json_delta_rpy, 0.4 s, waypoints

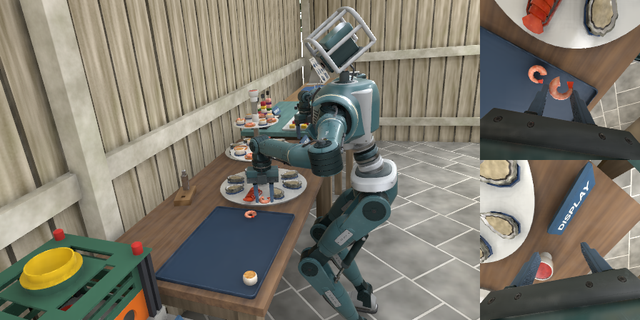R 276 -377 869, 1 1 -100, -70 -71 -2, 78. L 266 367 860, 1 -1 -100, -96 -27 -1, 42. Base. Camera -141 1450 1446, 39 -86 -35, -92 -37 -10

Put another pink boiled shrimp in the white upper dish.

{"left": {"position": {"x": 38.6, "y": -52.9, "z": 130.6}, "rotation": {"roll": 0.4, "pitch": 0.3, "yaw": -0.1}, "grip": 0.36}, "base": {"forward": 0.0, "left": 0.2, "turn_left": 0.0}}
